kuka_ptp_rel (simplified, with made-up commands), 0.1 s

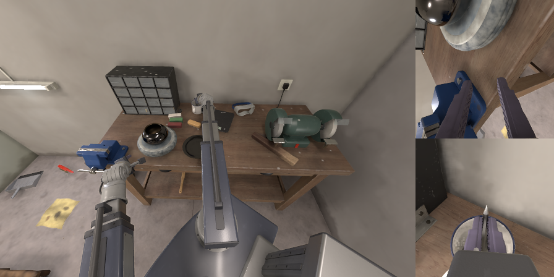R joints 50 111 115 30 -36 -36, 632 -753 980, 75 -43 -50, -50 -87 0, 7. L joints -32 4 26 0 -40 103, 569 -156 947, 65 -40 -65, -65 15 -74, 34. Torso joints 611. Camera 8 -65 1561, 41 -54 -74, -80 -60 0

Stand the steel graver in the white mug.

R: PTP_REL {A1 0.08, A2 0.1, A3 0.1, A4 0.30, A5 -0.16, A6 -0.02}
R: GRIP(0.0)
L: PTP_REL {A1 0.09, A2 -0.1, A3 -0.1, A4 0.11, A5 0.14, A6 -0.15}
SET_torso({t1 1.1})
